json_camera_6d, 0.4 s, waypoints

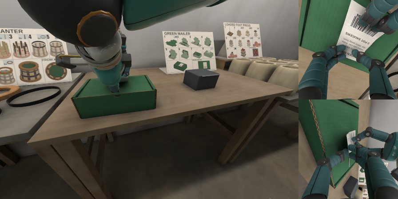R -105 -64 308, -20 8 98, -14 -99 5, 0, tips 0 -6 144, 12 7 145, -12 7 147. L -120 -90 384, 2 89 45, -80 28 -53, 14, tips 0 17 145, 12 -15 146, -12 -13 144. Base. Head -15 31. Camera 994, 0 -86 -52
{"right": {"position": [-0.105, -0.064, 0.308], "rotation": [-0.971, 0.123, -0.206, -0.136, -0.989, 0.051], "gripper": 0.000, "thumb": [0.000, -0.006, 0.144], "index": [0.012, 0.007, 0.145], "middle": [-0.012, 0.007, 0.147]}, "left": {"position": [-0.120, -0.090, 0.384], "rotation": [0.599, 0.346, -0.722, -0.800, 0.284, -0.528], "gripper": 0.014, "thumb": [0.000, 0.017, 0.145], "index": [0.012, -0.015, 0.146], "middle": [-0.012, -0.013, 0.144]}, "base": [0.000, 0.000, 0.000], "head": [-0.263, 0.542]}

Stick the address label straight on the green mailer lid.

{"right": {"position": [-0.105, -0.065, 0.308], "rotation": [-0.969, 0.127, -0.213, -0.140, -0.989, 0.051], "gripper": 0.000, "thumb": [0.000, -0.004, 0.143], "index": [0.012, 0.005, 0.144], "middle": [-0.012, 0.005, 0.146]}, "left": {"position": [-0.122, -0.085, 0.385], "rotation": [0.600, 0.341, -0.724, -0.800, 0.277, -0.532], "gripper": 0.017, "thumb": [0.000, 0.016, 0.145], "index": [0.012, -0.016, 0.146], "middle": [-0.012, -0.020, 0.149]}, "base": [0.000, 0.000, 0.000], "head": [-0.261, 0.542]}
